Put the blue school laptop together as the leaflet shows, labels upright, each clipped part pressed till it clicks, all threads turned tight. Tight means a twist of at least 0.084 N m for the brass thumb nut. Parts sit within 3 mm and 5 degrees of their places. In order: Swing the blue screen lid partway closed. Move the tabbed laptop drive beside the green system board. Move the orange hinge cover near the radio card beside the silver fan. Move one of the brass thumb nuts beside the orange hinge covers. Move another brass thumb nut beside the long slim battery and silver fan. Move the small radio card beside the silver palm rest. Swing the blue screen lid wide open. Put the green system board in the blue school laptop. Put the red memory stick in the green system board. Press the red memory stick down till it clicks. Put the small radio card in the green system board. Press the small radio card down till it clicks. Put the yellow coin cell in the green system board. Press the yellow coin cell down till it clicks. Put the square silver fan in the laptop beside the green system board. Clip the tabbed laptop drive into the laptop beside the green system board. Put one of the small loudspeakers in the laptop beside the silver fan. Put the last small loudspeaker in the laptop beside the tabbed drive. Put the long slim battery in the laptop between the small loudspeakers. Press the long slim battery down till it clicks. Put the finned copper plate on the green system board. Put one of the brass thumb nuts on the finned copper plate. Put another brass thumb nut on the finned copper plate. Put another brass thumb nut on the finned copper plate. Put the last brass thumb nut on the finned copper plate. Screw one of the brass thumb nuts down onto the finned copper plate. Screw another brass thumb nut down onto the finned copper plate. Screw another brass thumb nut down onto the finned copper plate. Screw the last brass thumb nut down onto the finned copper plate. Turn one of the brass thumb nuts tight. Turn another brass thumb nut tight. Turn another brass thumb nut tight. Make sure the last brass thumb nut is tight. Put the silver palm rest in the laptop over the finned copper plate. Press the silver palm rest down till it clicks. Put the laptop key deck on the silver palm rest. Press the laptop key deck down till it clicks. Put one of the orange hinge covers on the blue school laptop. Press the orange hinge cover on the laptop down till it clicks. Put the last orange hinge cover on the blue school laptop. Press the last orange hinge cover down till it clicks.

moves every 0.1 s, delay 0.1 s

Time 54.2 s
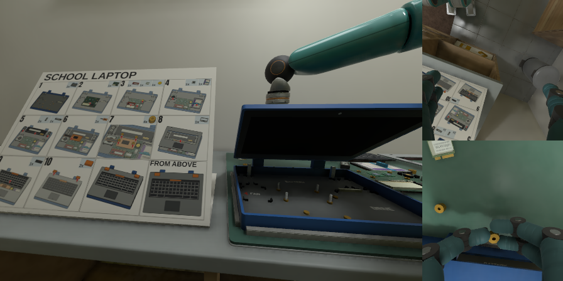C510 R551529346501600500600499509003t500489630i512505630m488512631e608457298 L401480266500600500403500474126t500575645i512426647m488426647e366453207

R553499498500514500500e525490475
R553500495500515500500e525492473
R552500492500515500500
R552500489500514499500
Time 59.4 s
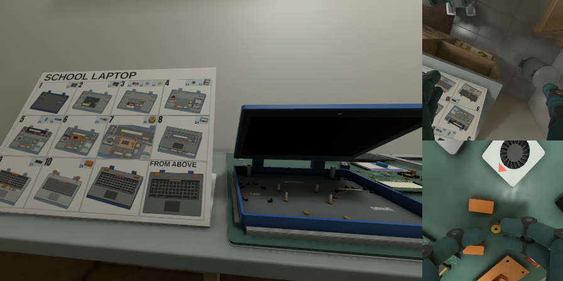C510 R639531311500600499567499425018t500482629i512517631m488517631e635442244 L401480266500600500403500474126t500575645i512426647m488426647e366453208

R462494533500488500500
R459500536500487500500
R458501535500486500500
R456500533500486501500
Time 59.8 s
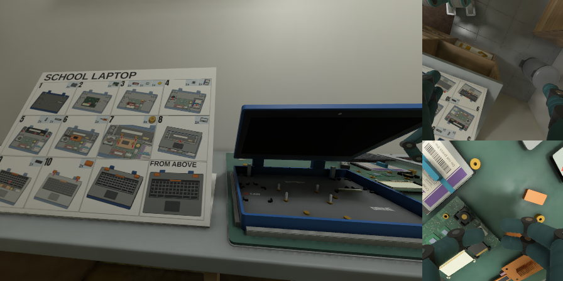C510 R622528325500600499579499439018t500482629i512517631m488517631e633446258 L401480266500600500403500474126t500575645i512426647m488426647e366453207

R455500531500486500500
R453500528500486500500
R451500525500486500500
R450500522500486500500
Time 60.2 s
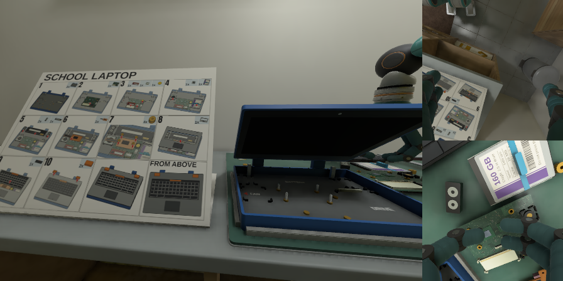C510 R602528338500600498591499458018t500482629i512517631m488517631e628451273 L401480266500600500403500474126t500575645i512426647m488426647e366453207

R450500520501486500500e482507532
R449500517501486501500
R448500515500486500500
R447501512500486500500
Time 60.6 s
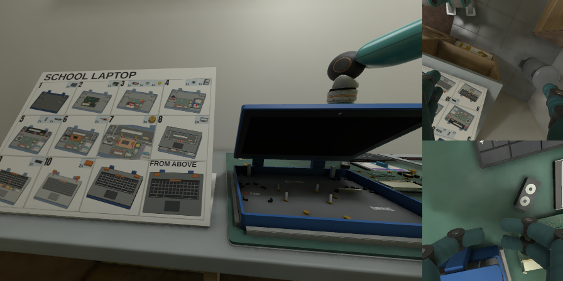C510 R580527346500600499598499478018t500482629i512517631m488517631e619455287 L401480266500600500403500474126t500575645i512426647m488426647e366453208

R446501509500486500500
R446500505500486500500
R445500502500486501500e471502525
R445500500500486501500
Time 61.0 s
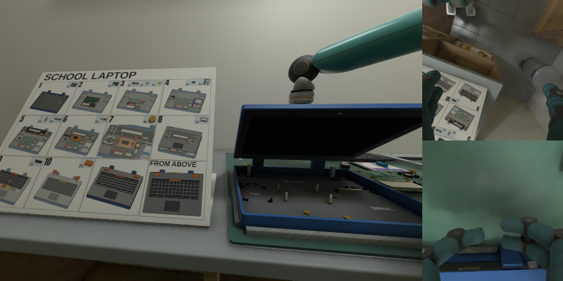C510 R556528349501600499600499500018t500482629i512517631m488517631e607457299 L401480266500600500403500474126t500575645i512426647m488426647e366453207

R446500499500486500500
R449501498500487500500
R454501499501488500500
R469507499501492500500
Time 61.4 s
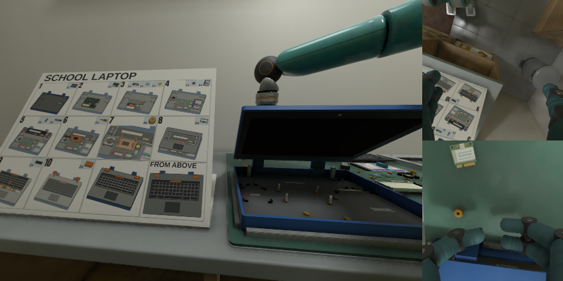C510 R533528348501600499598499520018t500482629i512517631m488517631e593460308 L401480266500600500403500474126t500575645i512426647m488426647e366453207

R484512499500496500500
R495509500
R499503500
hold
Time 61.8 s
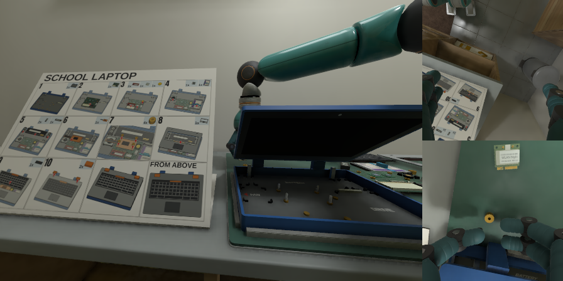C510 R527532348501600500597499526018t500482629i512517631m488517631e589462310 L401480266500600500403500474126t500575645i512426647m488426647e366453207

hold
R498504500
R496508500500500501500
R496509499
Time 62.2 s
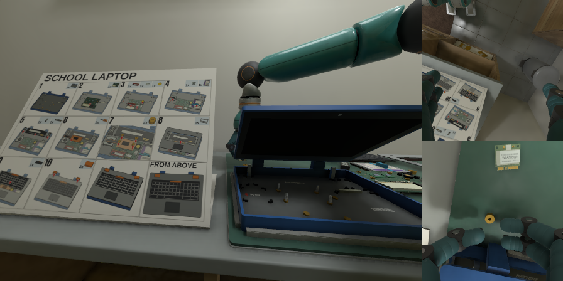C510 R526533347501600500597499526018t500482629i512517631m488517631e589463310 L401480266500600500403500474126t500575645i512426647m488426647e366453207

R497507499
R498504500
hold
hold
